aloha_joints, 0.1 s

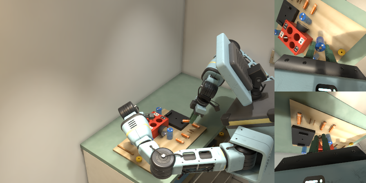R joints 148 16 -104 122 91 -66 78, 401 14 997, 31 17 -94, -47 88 0, 13. L joints 117 47 -77 81 -66 96 -127, 543 242 1001, -19 -42 -89, -29 89 -36, 32. Torso joints 391. Base. Camera -108 1240 2031, 48 -69 -54, -83 -56 -3
[2.042, 0.814, -1.344, 1.417, -1.143, 1.679, -2.215, 0.29, 2.576, 0.284, -1.809, 2.136, 1.588, -1.154, 1.370, 0.12, 0.391, 0.000, 0.000, 0.000]

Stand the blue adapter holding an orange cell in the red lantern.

[1.957, 0.854, -1.259, 1.402, -0.935, 1.648, -2.211, 0.00, 2.562, 0.312, -1.722, 2.053, 1.703, -1.163, 0.987, 0.00, 0.390, 0.000, 0.000, 0.000]
